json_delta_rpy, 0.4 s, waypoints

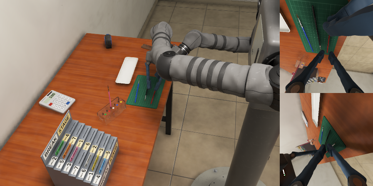R 482 -176 45, 57 65 -51, -36 -35 -86, 4. L 489 -76 61, 7 48 -88, -100 9 -3, 16. Camera 261 891 960, 21 -70 -68, -97 -24 -5

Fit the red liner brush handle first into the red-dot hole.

{"right": {"position": {"x": 4.4, "y": 5.1, "z": -6.2}, "rotation": {"roll": -1.1, "pitch": -1.6, "yaw": 0.2}, "grip": 0.06}, "left": {"position": {"x": -1.0, "y": -5.4, "z": -16.9}, "rotation": {"roll": -0.5, "pitch": 1.6, "yaw": 4.6}}}
